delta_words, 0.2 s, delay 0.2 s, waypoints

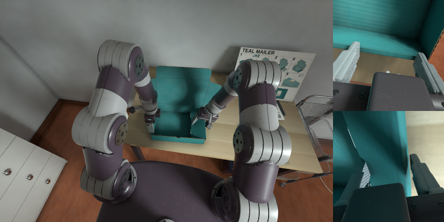R 188 734 405, -23 97 3, 97 23 -9, 70. L -76 704 394, 0 100 0, -9 0 -100, 93. Base. Camera 1531, 0 83 55, 100 0 0

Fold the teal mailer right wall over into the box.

R right 11 down 16 tipnear 1 tipright 5 close 28 L down 4 tipaway 0 open 1 B500501500
